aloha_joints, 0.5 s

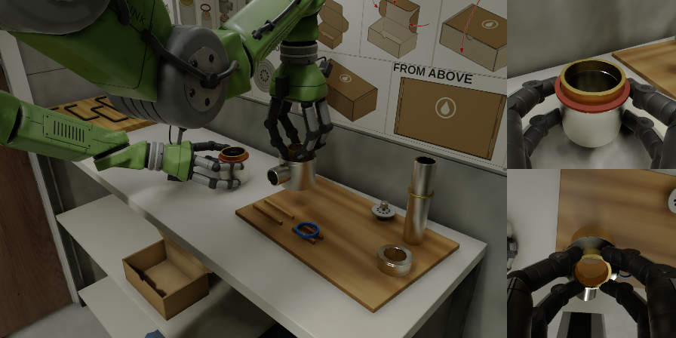R joints 2 2 36 69 129 136 -131, 524 -216 133, 0 0 -100, -22 -98 0, 16, tips 20 -15 145, 18 17 146, -18 15 146, -18 -15 145. L joints -8 8 13 35 119 -49 -22, 584 -41 32, 62 -74 -26, -77 -64 -1, 56, tips 19 37 146, 18 -36 146, -18 -36 146, -18 38 146. Torso joints 841. Base. Camera -93 -475 426, 78 44 -45, 48 -88 -3
[-0.147, 0.139, 0.230, 0.612, 2.079, -0.858, -0.384, 0.45, 0.019, 0.037, 0.146, 0.018, -0.036, 0.146, -0.018, -0.036, 0.146, -0.018, 0.038, 0.146, 0.040, 0.043, 0.622, 1.206, 2.244, 2.379, -2.289, 0.13, 0.020, -0.015, 0.145, 0.018, 0.017, 0.146, -0.018, 0.015, 0.146, -0.018, -0.015, 0.145, 0.841, 0.000, 0.000, 0.000]

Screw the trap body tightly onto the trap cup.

[-0.147, 0.142, 0.225, 0.611, 2.087, -0.862, -0.390, 0.33, 0.018, 0.004, 0.136, 0.019, 0.011, 0.126, -0.017, 0.011, 0.127, -0.017, -0.009, 0.127, -0.195, 0.261, 0.541, 1.059, 2.253, 2.369, -2.085, 0.01, 0.018, 0.014, 0.129, 0.018, -0.023, 0.120, -0.018, -0.026, 0.120, -0.018, 0.024, 0.120, 0.841, 0.000, 0.000, 0.000]
